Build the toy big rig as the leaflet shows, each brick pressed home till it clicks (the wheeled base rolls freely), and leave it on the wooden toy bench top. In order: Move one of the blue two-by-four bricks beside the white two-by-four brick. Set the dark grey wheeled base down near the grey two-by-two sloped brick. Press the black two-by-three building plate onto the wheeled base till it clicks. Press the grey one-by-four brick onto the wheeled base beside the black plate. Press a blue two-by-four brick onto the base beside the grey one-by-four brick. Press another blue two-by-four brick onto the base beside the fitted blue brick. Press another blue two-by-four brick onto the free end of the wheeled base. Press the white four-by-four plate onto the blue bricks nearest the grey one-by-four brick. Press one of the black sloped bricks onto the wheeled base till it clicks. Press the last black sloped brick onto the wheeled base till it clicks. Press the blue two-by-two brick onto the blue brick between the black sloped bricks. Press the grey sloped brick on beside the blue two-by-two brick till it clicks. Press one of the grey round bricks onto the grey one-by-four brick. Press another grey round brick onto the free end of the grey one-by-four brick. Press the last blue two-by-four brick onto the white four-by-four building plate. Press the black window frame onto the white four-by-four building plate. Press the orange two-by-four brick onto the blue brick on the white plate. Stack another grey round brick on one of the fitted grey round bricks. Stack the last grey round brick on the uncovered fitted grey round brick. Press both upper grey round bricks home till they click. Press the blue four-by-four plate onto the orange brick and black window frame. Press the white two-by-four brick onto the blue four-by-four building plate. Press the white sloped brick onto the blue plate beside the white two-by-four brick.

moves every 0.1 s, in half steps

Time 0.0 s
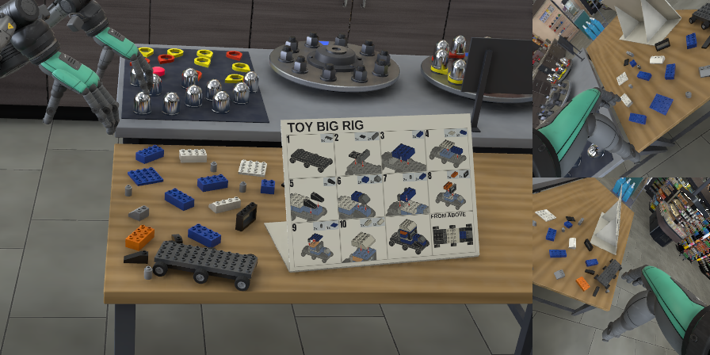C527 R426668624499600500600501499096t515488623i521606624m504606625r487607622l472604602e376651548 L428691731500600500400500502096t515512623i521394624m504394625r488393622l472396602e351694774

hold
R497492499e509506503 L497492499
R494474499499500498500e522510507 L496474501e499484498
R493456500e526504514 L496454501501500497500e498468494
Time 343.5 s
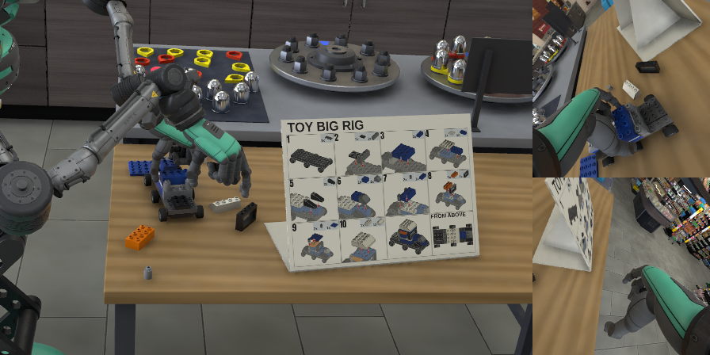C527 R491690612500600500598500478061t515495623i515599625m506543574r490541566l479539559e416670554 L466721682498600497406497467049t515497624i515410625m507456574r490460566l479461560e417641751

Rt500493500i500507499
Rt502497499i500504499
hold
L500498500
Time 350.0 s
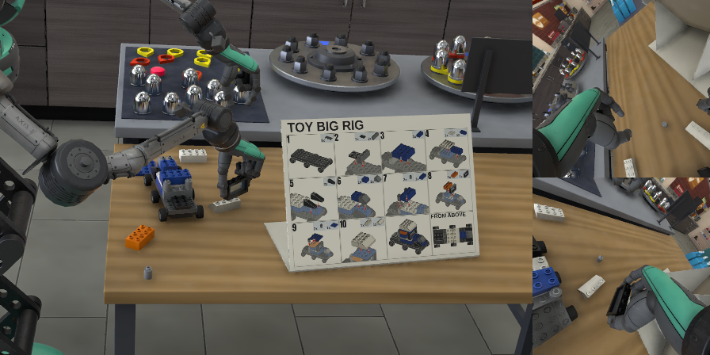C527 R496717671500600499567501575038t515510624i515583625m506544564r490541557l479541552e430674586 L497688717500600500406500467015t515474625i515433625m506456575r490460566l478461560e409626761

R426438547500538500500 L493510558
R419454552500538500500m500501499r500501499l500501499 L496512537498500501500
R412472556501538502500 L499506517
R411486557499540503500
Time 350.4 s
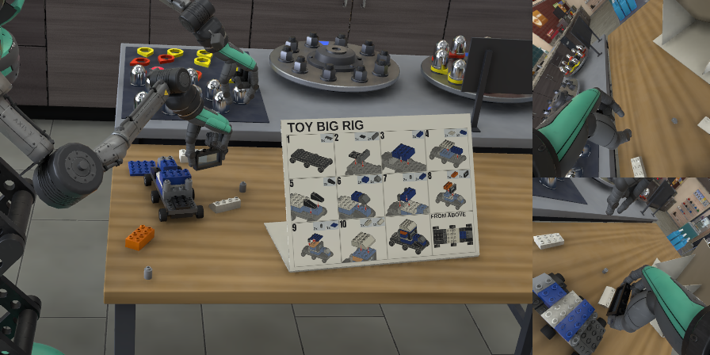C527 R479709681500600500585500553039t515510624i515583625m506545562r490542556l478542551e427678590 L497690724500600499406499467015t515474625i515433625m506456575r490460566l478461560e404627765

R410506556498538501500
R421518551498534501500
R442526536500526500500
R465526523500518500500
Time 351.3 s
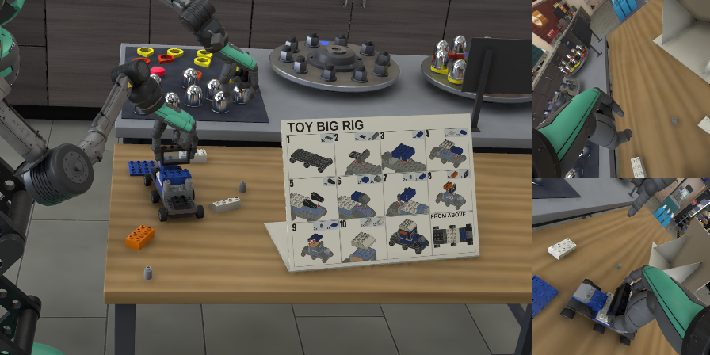C527 R463714691499600499595501531039t515510624i515583625m506545562r490542556l478542551e420684603 L497690724500600500406500467015t515474625i515433625m506456575r490460566l478461560e404627765

R486518504
R488522503
R496520501
R499514498
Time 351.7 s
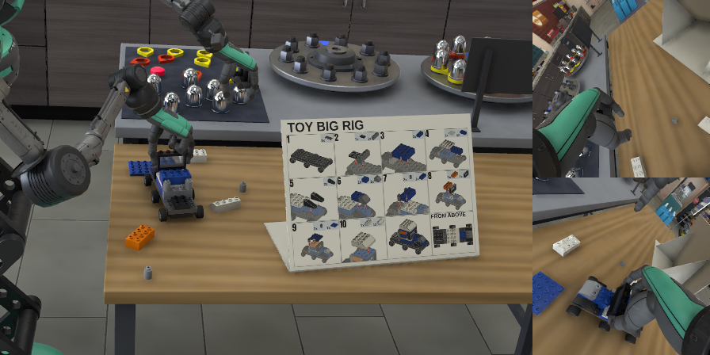C527 R461718692498600499595502531039t515510624i515583625m506545562r490542556l478542551e419686603 L497690724500600500406500467015t515474625i515433625m506456575r490460566l478461560e404627765

hold
hold
hold
R499500503
R501500504503498501500
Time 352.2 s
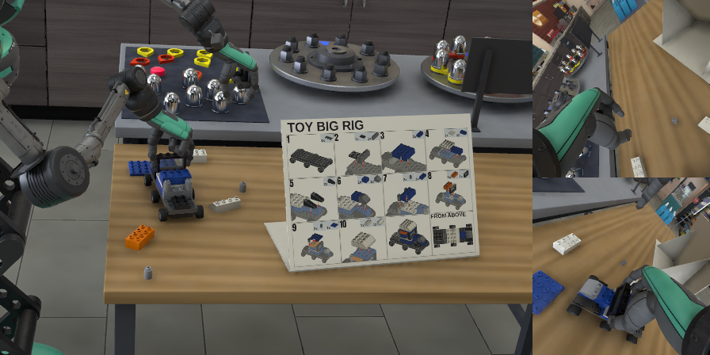C527 R461719692498600499595502531039t515510624i515583625m506545562r490542556l478542551e418686603 L497690724500600500406500467015t515474625i515433625m506456575r490460566l478461560e404627765

hold
R500502500
R500504500
R500506500
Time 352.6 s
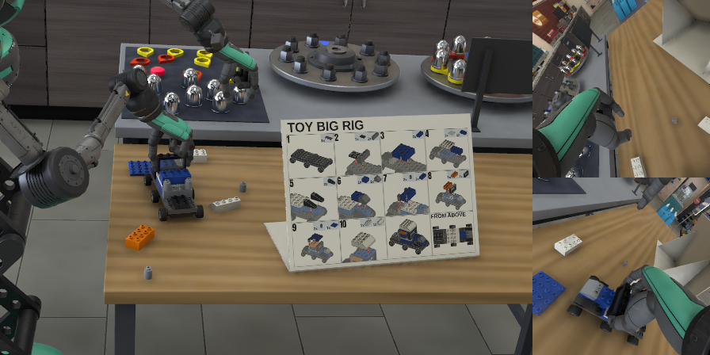C527 R461719692498600500595502532039t515510624i515583625m506545562r490542556l478542551e418686603 L497690724500600500406500467015t515474625i515433625m506456575r490460566l478461560e404627765

R500508500
R499510498
R499512498
R501516497 L500500500
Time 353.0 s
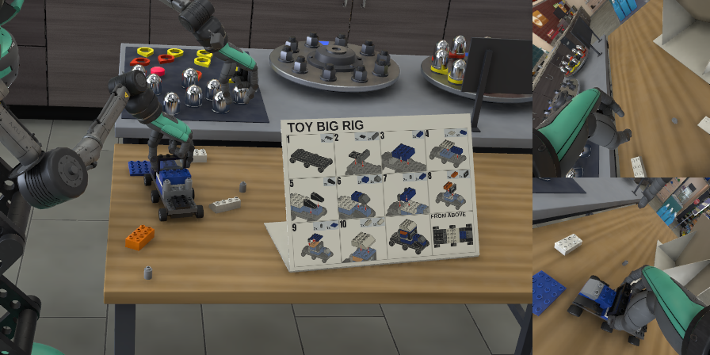C527 R461720693498600501595501532039t515510624i515583625m506545562r490542556l478542551e418686602 L496690723500600500406500467015t515474625i515433625m506456575r490460566l478461560e404627765

R501520497e502500496
R501522497
hold
hold
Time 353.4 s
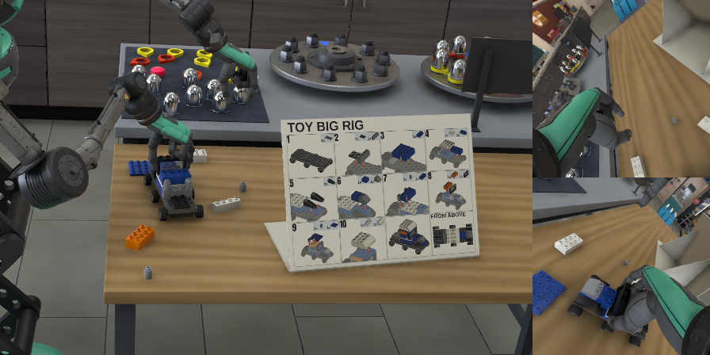C527 R461721693498600501595501532039t515510624i515582625m506545562r490542556l478542551e418686602 L496690723500600500406500467015t515474625i515433625m506456575r490460566l478461560e404627765

hold
hold
R501512497
R501508497
R501504497
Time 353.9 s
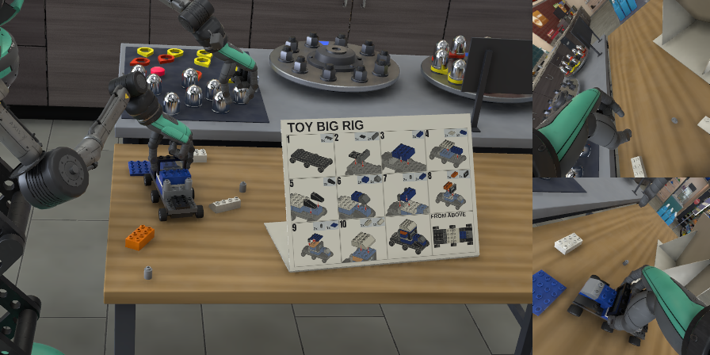C527 R461721692498600500595502532039t515510624i515582625m506545562r490542556l478542551e419686602 L496690723500600500406500467015t515474625i515433625m506456575r490460566l478461560e404627765

R499502498t502521497i502480497
R500502500t501507500i501493500
R500502500t500499500i500501500
Rt500499500i500501500
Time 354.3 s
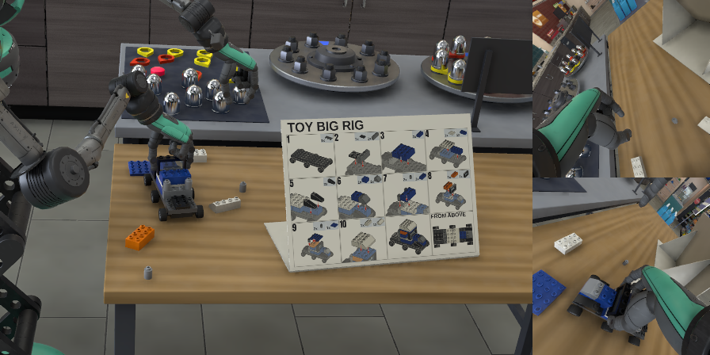C527 R461721692498600500595502532041t515509624i515584625m506545562r490542556l478542551e419686602 L496690724500600500406500467015t515474625i515433625m506456575r490460566l478461560e404627765

Rt500498500i500502500
Rt500498500i500502500
Rt500495500i500505500m500500502r500499501l500499501
Ri500505500m500497505r500497503
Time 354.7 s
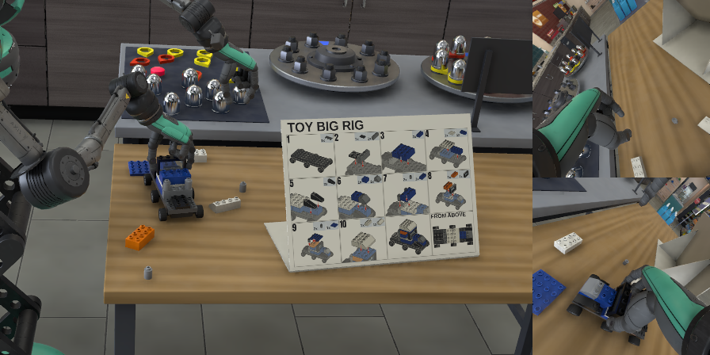C527 R461721692498600500595502532045t515506624i515587625m506545563r490542556l478542551e419686602 L497690724500600500406500467015t515474625i515433625m506456575r490460566l478461560e404627765

Rm500498508r500498506l501498505
Rt500499500m500498508l500499504
Rm500500506l500499503
Rm500501504r500500502l501498503
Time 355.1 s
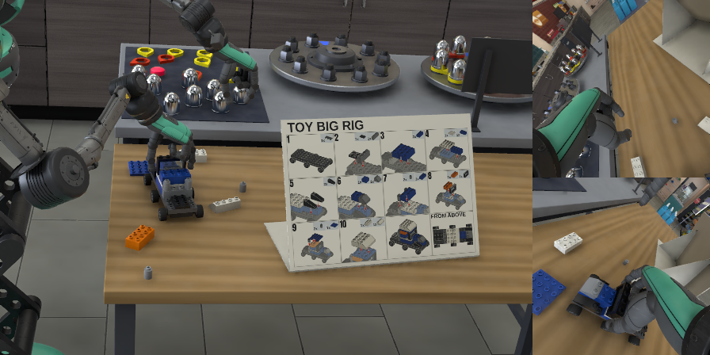C527 R461721692498600500595502532049t515503624i515590625m506543572r490540562l478540555e419686602 L497690724500600500406500467015t515474625i515433625m506456575r490460566l478461560e404627765

Rr500500502l501499503
Rr500500502
Rm500500501r500500502
R500496500r500500502l500500501
R500482500l500500501
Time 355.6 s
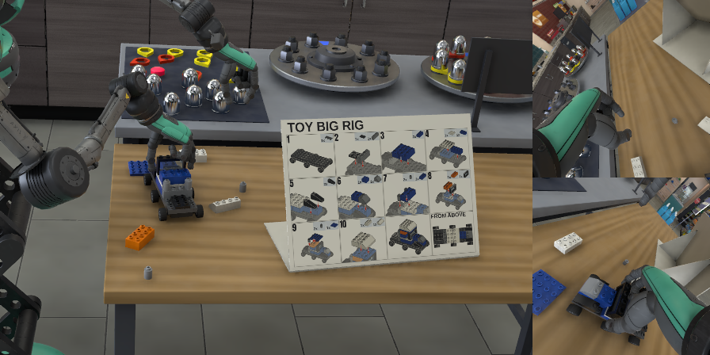C527 R461721692498600500595502532049t515503624i515590625m506544574r490540565l479539558e419686602 L497690724500600500406500467015t515474625i515433625m506456575r490460566l478461560e404627765

R499464498
R498446489500496500500
R493440476500488500500t500499500i500501500
R491458451500478500500
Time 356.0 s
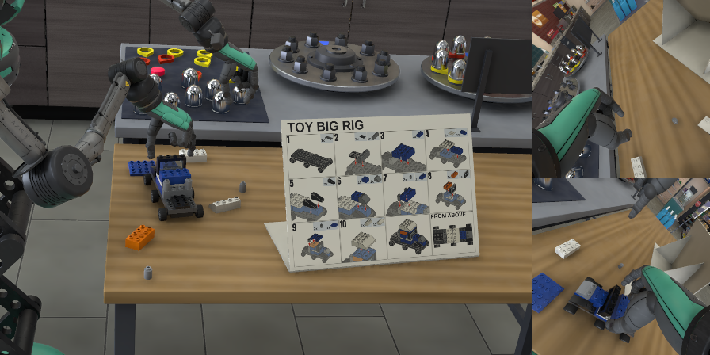C527 R461711690498600500594502535049t515503624i515590625m506544574r490540566l479539559e420685600 L497690724500600500406500467015t515474625i515433625m506456575r490460566l478461560e404627765

R488482428500470500500i500501500
R486500418500466500500t500499500e494494394
R485508416500464500500
R486512418500462500500
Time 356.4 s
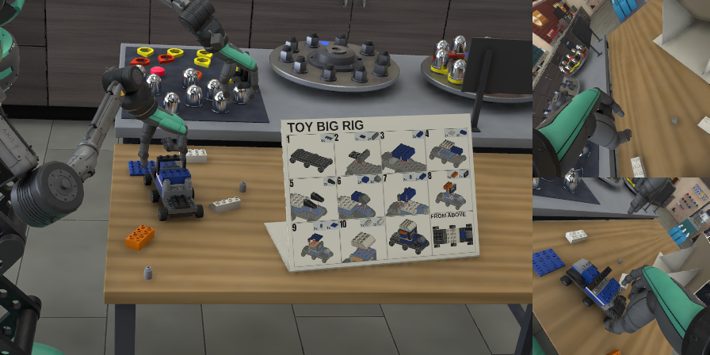C527 R458709674499600500583501556051t515502624i515591625m506544574r490540566l479539559e419683580 L497690723500600500406500467015t515474625i515433625m506456575r490460566l478461560e404627765

R485516421500462500500
R485522421500464500500
R485524421500464500500
R488530421500464500500
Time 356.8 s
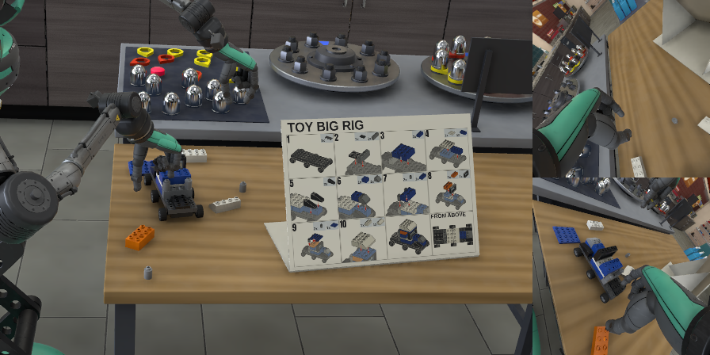C527 R455713658500600500565500576051t515502624i515591625m506544574r490540566l479539559e413678559 L496690724500600500406500467015t515474625i515433625m506456575r490460566l478461560e404627765

R489536426500464500500
R490540435500466500500
R491542443500470500500
R493536461500476500500
